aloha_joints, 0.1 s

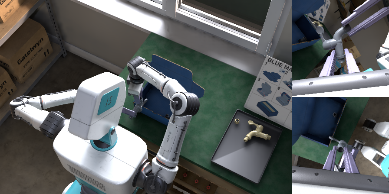R joints 132 -1 -116 88 137 -71 146, 394 56 966, 0 3 -100, -97 -24 0, 23. L joints 10 62 -37 121 148 -41 -32, 341 58 902, 9 -100 -3, -43 -6 90, 28. Torso joints 276. Base. Camera -399 -509 2549, 44 29 -85, 50 -86 -3
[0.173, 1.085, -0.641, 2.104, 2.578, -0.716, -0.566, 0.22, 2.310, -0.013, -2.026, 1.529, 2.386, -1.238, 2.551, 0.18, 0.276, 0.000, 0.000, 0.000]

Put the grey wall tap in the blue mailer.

[0.169, 1.087, -0.640, 2.109, 2.577, -0.709, -0.570, 0.00, 2.311, -0.014, -2.026, 1.529, 2.386, -1.238, 2.557, 0.00, 0.276, 0.000, 0.000, 0.000]
